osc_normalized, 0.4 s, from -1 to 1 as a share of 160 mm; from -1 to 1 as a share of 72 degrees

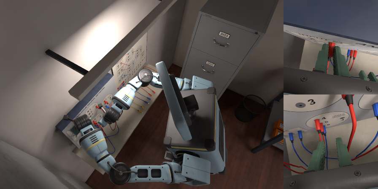R 616 28 223, 48 -14 -87, -33 -94 -3, 22. L 714 142 314, 44 -16 -88, -33 -94 0, 11. Base. Camera 252 469 1346, 12 -53 -84, -97 -23 1

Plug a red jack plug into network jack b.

[0.000, 0.000, 0.000, 0.000, 0.000, 0.000, 0.59, 0.000, 0.000, 0.000, 0.000, 0.000, 0.000, 1.00, 0.000, 0.000, 0.000]
